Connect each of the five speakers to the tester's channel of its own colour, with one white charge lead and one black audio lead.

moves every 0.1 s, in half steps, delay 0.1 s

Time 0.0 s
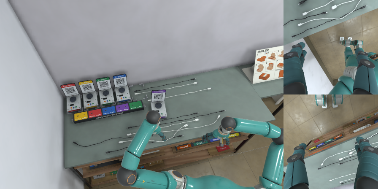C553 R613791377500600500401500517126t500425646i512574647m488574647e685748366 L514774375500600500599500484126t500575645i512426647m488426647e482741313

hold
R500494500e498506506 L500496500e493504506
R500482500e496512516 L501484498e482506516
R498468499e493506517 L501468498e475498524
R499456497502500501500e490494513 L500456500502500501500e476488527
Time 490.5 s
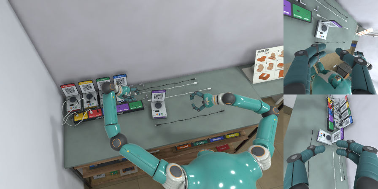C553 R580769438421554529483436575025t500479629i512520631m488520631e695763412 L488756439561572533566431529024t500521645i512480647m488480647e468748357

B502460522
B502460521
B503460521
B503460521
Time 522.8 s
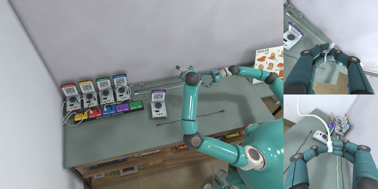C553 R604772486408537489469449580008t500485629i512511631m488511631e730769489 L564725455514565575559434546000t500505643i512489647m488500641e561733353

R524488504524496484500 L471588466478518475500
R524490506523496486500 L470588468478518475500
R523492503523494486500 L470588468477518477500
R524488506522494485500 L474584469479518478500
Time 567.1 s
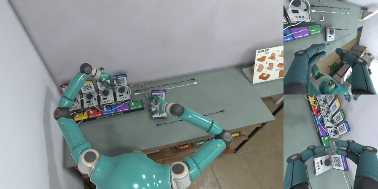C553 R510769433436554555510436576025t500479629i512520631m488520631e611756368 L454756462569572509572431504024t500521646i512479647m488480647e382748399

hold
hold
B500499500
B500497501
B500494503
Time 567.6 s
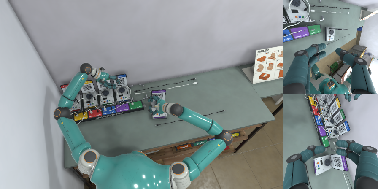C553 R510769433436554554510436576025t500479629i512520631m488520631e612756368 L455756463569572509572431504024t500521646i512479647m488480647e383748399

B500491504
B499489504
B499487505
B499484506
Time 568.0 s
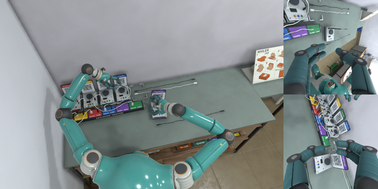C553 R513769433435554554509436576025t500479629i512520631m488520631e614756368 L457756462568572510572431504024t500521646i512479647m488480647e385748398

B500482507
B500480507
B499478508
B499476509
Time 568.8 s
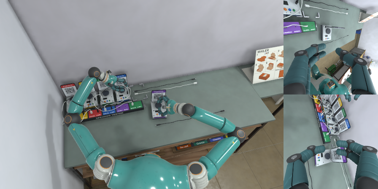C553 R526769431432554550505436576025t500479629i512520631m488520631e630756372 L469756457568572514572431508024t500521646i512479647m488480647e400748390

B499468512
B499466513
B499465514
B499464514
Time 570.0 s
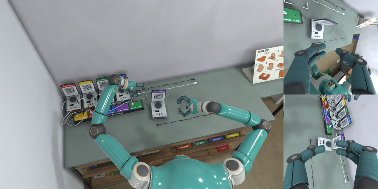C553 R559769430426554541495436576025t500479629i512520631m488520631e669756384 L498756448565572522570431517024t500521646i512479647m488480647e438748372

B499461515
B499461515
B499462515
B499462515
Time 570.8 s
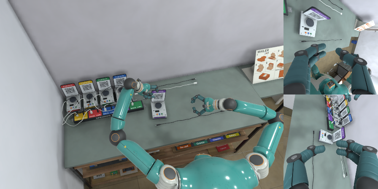C553 R581769431423554534489436576025t500479629i512520631m488520631e695756396 L519756444563572528568431524024t500521646i512479647m488480647e466748364

B499468512
B499470511
B500472511
B500473511
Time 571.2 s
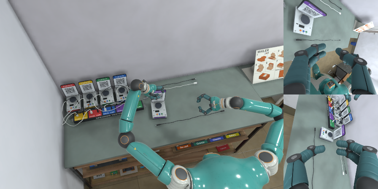C553 R591769433422554531486436575025t500479629i512520631m488520631e708756403 L529756443562572531567431526024t500521646i512479647m488480647e481748360

B499475510
B499477508
B499479508
B499482507
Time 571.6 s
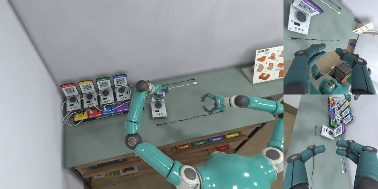C553 R597769434421554529484436575025t500479629i512520631m488520631e714756407 L535756443561572532567431528024t500521646i512479647m488480647e488748359

B499484506
B500486505
B500488505
B500491504
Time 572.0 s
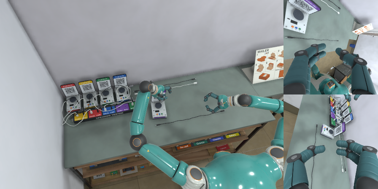C553 R602769435420554527482436574025t500479629i512520631m488520631e720756411 L540756442560572534566431529024t500521646i512479647m488480647e495748357

B500493503
B500496501
hold
hold
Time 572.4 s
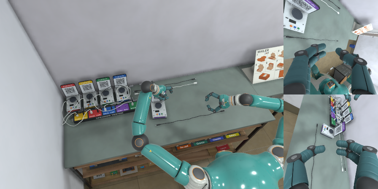C553 R604769435420554527482436574025t500479629i512520631m488520631e722756412 L541756442560572534566431530024t500521646i512479647m488480647e497748357

hold
hold
hold
R520518511 L514504496
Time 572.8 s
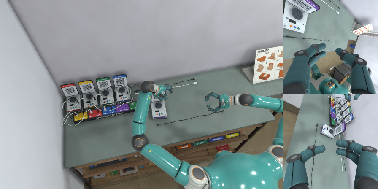C553 R603769435420554527482436574025t500479629i512520631m488520631e722756411 L541756442560572534566431530024t500521646i512479647m488480647e497748357

R539538521498500498500 L530508493
R557554530492502488500 L544512487
R565562534485504475500 L552514486
R567566538481506467500 L554516486
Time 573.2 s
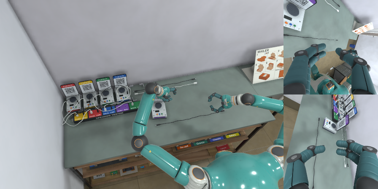C553 R613778440424560526479440577025t500479629i512520631m488520631e727758408 L548759440560572534566431530024t500521646i512479647m488480647e496749356

R567568538481508465500t500496500i500504500m500504500 L554518486t500497500i500504500m500503500
R569568538483508465500t500493500i500507500m500507500 L554518486t500493498i500505499m500505499
R569568538483508465500m500506500 L554516486t500497500i500503500m500503500
R567570538483508465500 L556516486t500492497i500505498m500506498
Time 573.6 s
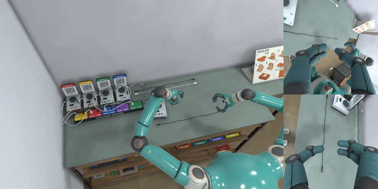C553 R630796450446582519469460587035t500473629i512526631m488525631e728758407 L562763437560572534566431530016t500517645i512483646m488483646e496751357

R565570538483508465500 L554516486t500501501i500500501m500500501
R563570536485508466500 L554516486
R563570536485510466500 L554516486i500498501m500498501
R563572536485510466500 L557516484m500499500
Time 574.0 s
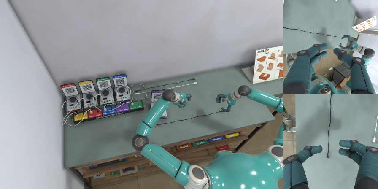C553 R643810457467594511467478592038t500472629i512527631m488527631e726760409 L572766434560573534566431530016t500517645i512483647m488484647e497752358

R561574538487510466500 L555516484t500501500
R559576536489510464500e463514521 L554516486502502500500
R555576532489508466500e461516521 L552514488
R541566523493506478500 L542512487500500498500e510496512
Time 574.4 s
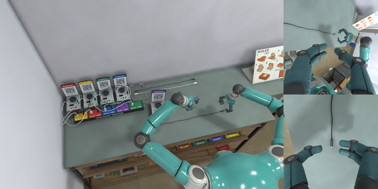C553 R657827464493600502471496596038t500472629i512527631m488527631e719763413 L584770431560572534566431529017t500518645i512483647m488483647e499753361

R526550513498504490500 L532510491
R512526506 L516502495
L504502498
hold
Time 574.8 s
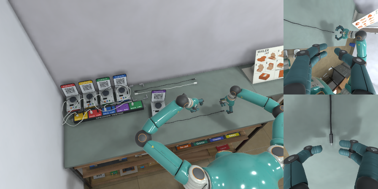C553 R663836467500600500473500596038t500472629i512527631m488527631e715767415 L590771429561572534566431529017t500518645i512483647m488483647e501752364

hold
R496524500500502500500t500506501i500495500m500496500
R492546500500504500500m500495500
R494546500500504500500t500506500i500495500m500495500
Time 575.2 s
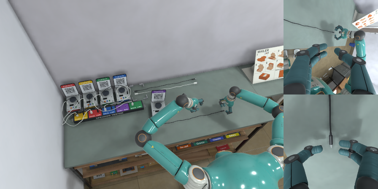C553 R662839467500600500474500597035t500474630i512526631m488525631e714768415 L590771429561572534566431530017t500518645i512483647m488483647e501752364

R498530500i500496500m500496500
R500522500t500499499i500499499m500499499
R500516500t500499500i500498500m500499500
Ri500499500m500499500
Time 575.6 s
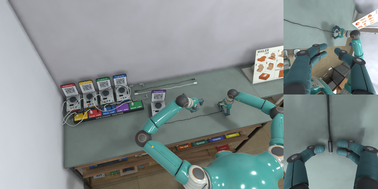C553 R661846467500600500475500597026t500477629i512521630m488521630e713772415 L590771429561572534566431529017t500518645i512483647m488483647e501752364

Rt500501499i500498500m500497500
Rt500504498i500496499m500496499
Rm500496499
Ri500496499m500496499
Rt500502500i500497500m500497500
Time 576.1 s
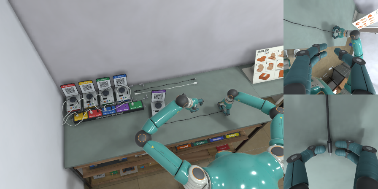C553 R661846467500600501475499597020t500480627i512518629m488517629e713772415 L590771429561572534566431530017t500518645i512483647m488483647e501752364

Rt500502500i500497500m500497500
R500504498t500502500
Rt500502500i500497501m500498501
Rt500502500m500498501
Rt500502500i500497501m500497501
Rt500503500m500497500
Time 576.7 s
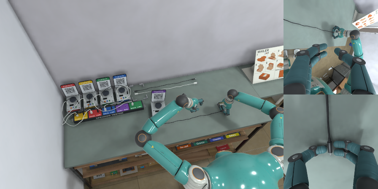C553 R661846468500600501475499597013t500483627i512513628m488514629e713772415 L590771429561572534566431530017t500518645i512483647m488483647e501752364

Rt500503500i500497500m500497500
Rt500503500i500497500
Rm500498500
Rt500502499m500497500
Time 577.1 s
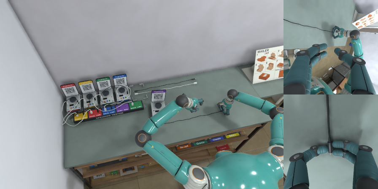C553 R661846467500600501475499597008t500486627i512511628m488511629e713772415 L590771429561572534566431530017t500518645i512483647m488483647e501752364

R500502498t500503499i500498500
Ri500497500
Rm500497500
hold
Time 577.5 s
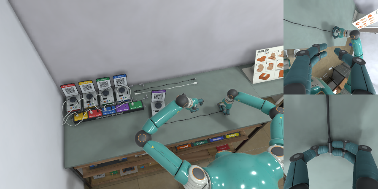C553 R661846467500600500475500597007t500487628i512510629m488510629e713772415 L590771429561572534566431530017t500518645i512483647m488483647e501752364

Rt500503499
Ri500497499m500497499
Rt500504499
R498498496m500496499
R488478492 L498498500
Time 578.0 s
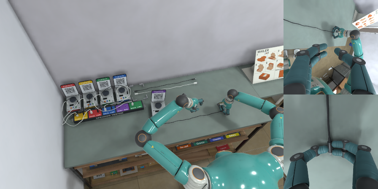C553 R661846467500600501475499597006t500487628i512510629m488510629e713772415 L590771429561572534566431530017t500518645i512483647m488483647e501752364

R476452489500498502500 L496498502
R461432481506496514500 L492496502
R451426472509492526500t500504498i500496499 L492496502
R445426466511490534500 L492494502
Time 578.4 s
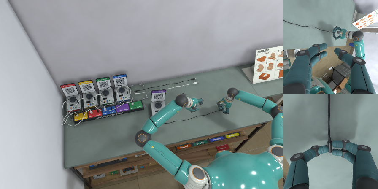C553 R656837465496600502474497596006t500487628i512510629m488510630e714769415 L589771429561572534566431530017t500518645i512483647m488483647e500752363

R441430464513490534500 L492494502
R439432464513490534500 L490496502
R437434464515490534500 L492498500
R437436462515490534500 L498502498
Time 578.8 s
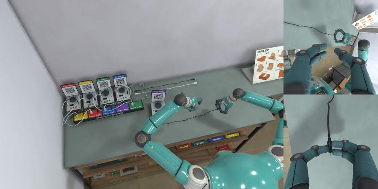C553 R643820457470595511469480593006t500487628i512510630m488510630e723764411 L587769430561572534566431530017t500518645i512483647m488483647e500752363

R437436462515490534500 L504504496
R435438462515490534500 L506506494
R433440462517490533500e510494492 L508506494
R433440462517492533500 L508506496
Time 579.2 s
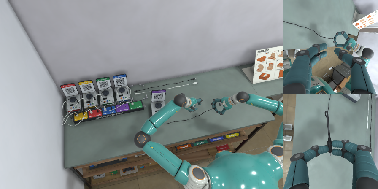C553 R628806449446582519470461587006t500487628i512510630m488510630e727763408 L588770429561572534566431529017t500518645i512483647m488483647e500752362

R433440460519492533500 L508504496
R433444460519492533500 L508506494
R433444462517492533500 L506506496
R445452468511496520500 L504506498
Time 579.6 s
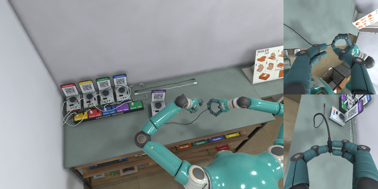C553 R612792440427564525477442578006t500487628i512510630m488510630e727764408 L589771428561572534566431530017t500518645i512483647m488483647e500752362

R459464475506498510500 L504504498
R478480487
hold
hold
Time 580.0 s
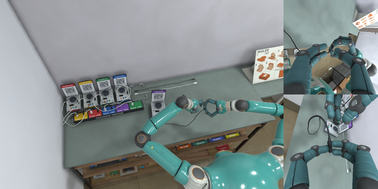C553 R603784435421554527481436574006t500487628i512510630m488510630e723765411 L590772428561572534566431530017t500518645i512483647m488483647e500752363

R500502502
hold
hold
hold
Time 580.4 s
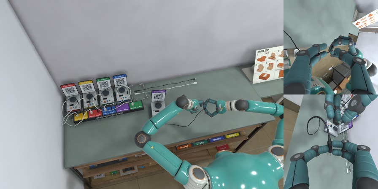C553 R603784435421554527481436574006t500487628i512510630m488510630e722765411 L590772428561572534566431530017t500518645i512483647m488483647e500752363

hold
L520512511506508514500
L537522519513516526500
L535520519515518530500
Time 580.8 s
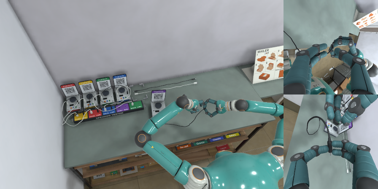C553 R603784435421555527481436574006t500487628i512510630m488510630e722765411 L591773428559574533569433527017t500518645i512483647m488483647e502752365

L524514509513518528500
L516512493511514524500
L515512482509510518500
L517512483
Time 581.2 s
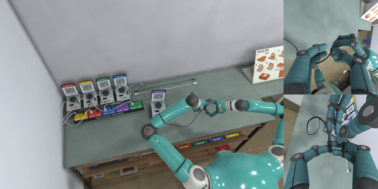C553 R603784435421555527481436574006t500487628i512510630m488510630e722765411 L597777430546582534584447511017t500518645i512483647m488483647e509749372

L518510487502502502500
L512510492
L508506498
hold
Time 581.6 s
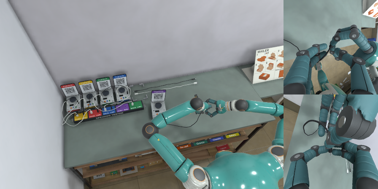C553 R603784435421555527481436574006t500487628i512510630m488510630e722765411 L601779427544583535587451507017t500518645i512483647m488483647e510749374

hold
Lt500496500i500504500m500504500
Lt500495500i500505500m500505500
Lm500505500
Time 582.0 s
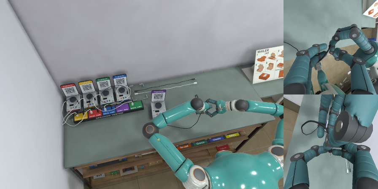C553 R603784435421555527481436574006t500487628i512510630m488510630e722765411 L601780427544583535587451507017t500517645i512483647m488484647e511749374

Lt500495500i500505500m500505500
Lt500495500i500505500m500505500
Rt500504499i500496498m500495498 Lt500495500i500505500m500505500
Lt500495500i500501500m500506500
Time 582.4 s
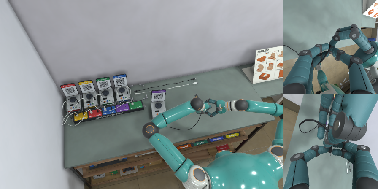C553 R603784435421555527481436574006t500487628i512510630m488510630e722765411 L601780427544583535587451507005t500511645i512489647m488489647e511749374

Lt500495500m500506500
Lt500495500m500506500
Lt500500499m500506500
Lt500495498i500506498m500504498
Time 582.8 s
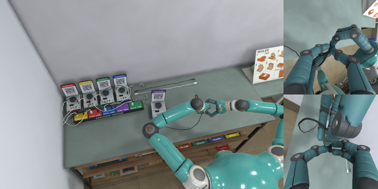C553 R603784435420554527481436574006t500487629i512509630m488509630e722765411 L601780427544583535587451507000t500506646i512489647m488495647e511749374

Lt500487493i500513495m500510494
Lt500479489i500518492m500515491
Lt500479488i500518492m500515492
Li500518492
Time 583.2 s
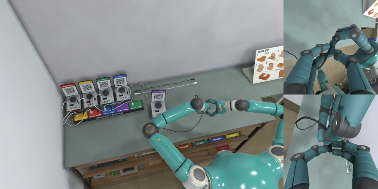C553 R603784435420554527481436574006t500486629i512509630m488509630e722765411 L601780427544583535587451507000t500504645i512490647m488499645e511749374

hold
hold
hold
hold
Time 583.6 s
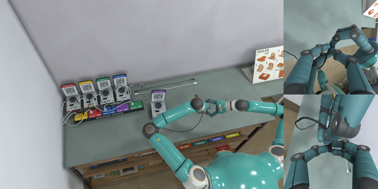C553 R603784435421555527481436574006t500486629i512509630m488509630e722765411 L601780427544583535587451507000t500504645i512490647m488499645e511749374

hold
hold
Rt500502499i500498499m500498499
Rt500501500i500499500m500499500
Rt500498500i500502500m500502500
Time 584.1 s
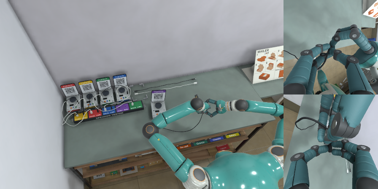C553 R603784435421555527481436574006t500486629i512509630m488509630e722765411 L601780427544583535587451507000t500504645i512490647m488499645e511749374

Rt500497500i500503500m500503500
Rt500496500i500504500m500504500
Rt500492500i500509500m500510500
hold
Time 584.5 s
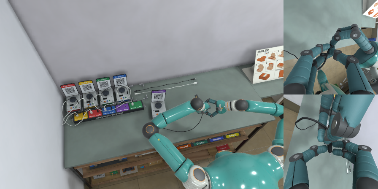C553 R603784435421555527481436574011t500483630i512512630m488512631e722765411 L601780427544583535587451507000t500504644i512491647m488499645e511749374

Rt500497500
Ri500504501
hold
hold
hold
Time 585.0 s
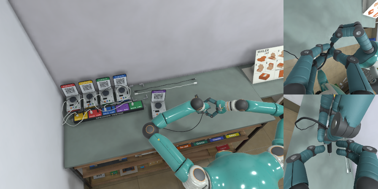C553 R603784435421555527481436574025t500478630i512521631m488520631e722765411 L601780427544583535587451507000t500504644i512491647m488499645e511749374

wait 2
R512504506
R524510513
R527512517494500506500
R521514517490500514500 L500498500
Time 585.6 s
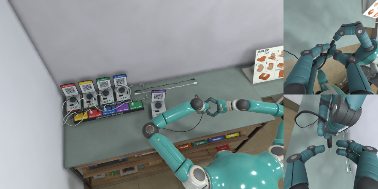C553 R606785437420554526481436575025t500478630i512521631m488520631e725765409 L601780427544583535587451507000t500504644i512491647m488499645e511749374

R504512512487500516500 L494482502
R484506503485500516500t500497500i500503500m500503500 L486458502
R474502497485500516500t500493500i500506500m500507500e488516508 L474432503504500498500
R472502495486500514500i500506500m500506500 L464414505510500498500
